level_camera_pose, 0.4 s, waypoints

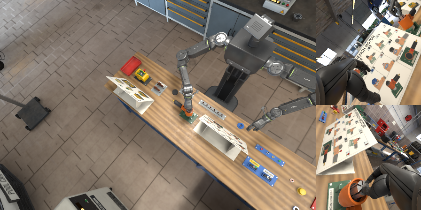R 114 1352 472, 1 100 -1, 5 -1 -100, 1, tips 13 30 104, 13 50 105, 5 38 53, -9 36 47, -18 35 43. L 566 1330 287, -22 94 -26, 85 31 43, 58, tips 12 -4 105, 20 -74 106, 5 -75 106, -8 -34 56, -18 -33 50. Base. Camera 1548, -11 93 35, 99 12 0
R529838368501600499505499400001t500500500i500500500m500500500r500500500l500500500 L641833322478594474585531543058t500500500i500500500m500500500r500500500l500500500 B500500500

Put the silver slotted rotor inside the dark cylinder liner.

R529839368501600499505499400000t501511496i502489496r500499500
